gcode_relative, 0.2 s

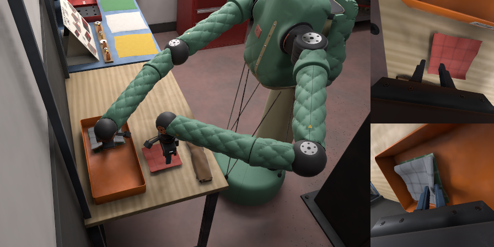R 950 183 897, -1 -49 -87, 0 87 -49, 14. L 728 368 932, 0 -1 -100, 0 -100 1, 34. Base. Camera 966 1176 2011, -25 -65 -72, -95 31 5

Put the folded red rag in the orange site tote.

T1 G91 G1 X-1.1 Y5.3 Z4.8 A3.4 B-0.2 C0.0 S13.8
T2 G91 G1 X0.2 Y-0.1 Z-0.1
